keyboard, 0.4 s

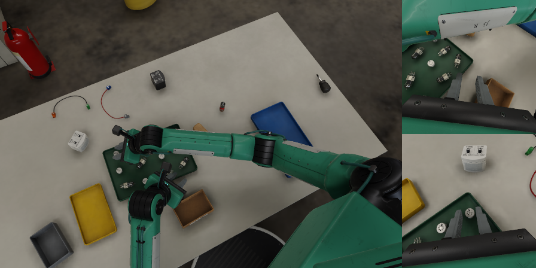R -269 1033 366, -68 73 4, 7 1 100, 28. L -43 951 248, 36 77 53, 83 0 -56, 28. Camera 1067, 3 92 39, 100 -3 0

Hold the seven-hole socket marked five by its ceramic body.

R> f9
